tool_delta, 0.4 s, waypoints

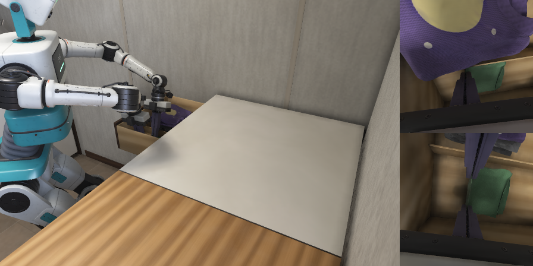R -271 746 1168, 11 99 4, 86 -7 -50, 3. L -224 746 1250, -11 93 -35, 88 -7 -47, 3. Base. Camera 1417, 0 51 86, 100 1 0

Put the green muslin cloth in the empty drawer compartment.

R498499503500500500497 L502499502500500500497 B500500500
